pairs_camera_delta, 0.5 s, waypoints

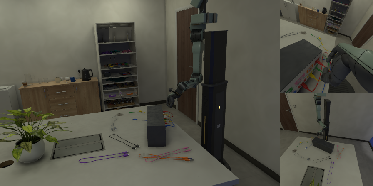R 265 130 1972, -27 95 17, -19 -23 96, 11, tips 22 34 128, 23 77 130, 8 52 85, -13 50 73. Base. Camera 1574, -5 -96 -26

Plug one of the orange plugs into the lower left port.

position x=+23 y=-19 z=-31 rotation rx=-0.7 ry=-21.2 rz=-4.5 grip=+2 thumb thumb_x=+0 thumb_y=-1 thumb_z=+0 index index_x=+0 index_y=+2 index_z=+0 middle middle_x=+0 middle_y=+1 middle_z=+4 ring ring_x=+0 ring_y=-3 ring_z=+7 | base forward=+0 left=+0 turn_left=+0.0
